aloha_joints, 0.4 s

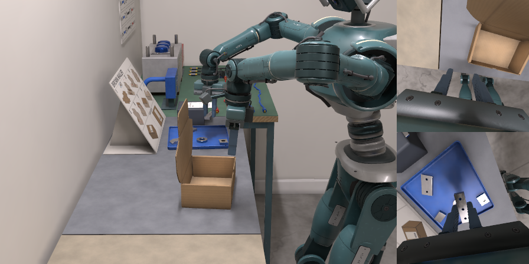R joints 103 67 -120 99 -88 71 -42, 444 -385 107, 1 0 -100, -95 31 -1, 20. L joints 119 52 -120 124 -83 73 -119, 391 205 200, 9 -1 -100, -10 -100 0, 45. Torso joints 475. Base. Camera 464 1557 727, 1 -94 -34, -100 -1 -2
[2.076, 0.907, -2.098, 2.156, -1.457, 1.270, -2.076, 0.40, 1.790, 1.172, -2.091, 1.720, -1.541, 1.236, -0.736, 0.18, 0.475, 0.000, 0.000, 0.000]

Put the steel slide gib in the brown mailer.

[2.078, 0.908, -2.097, 2.156, -1.456, 1.272, -2.077, 0.40, 1.779, 0.954, -2.066, 1.880, -1.553, 1.223, -0.412, 0.00, 0.474, 0.000, 0.000, 0.000]
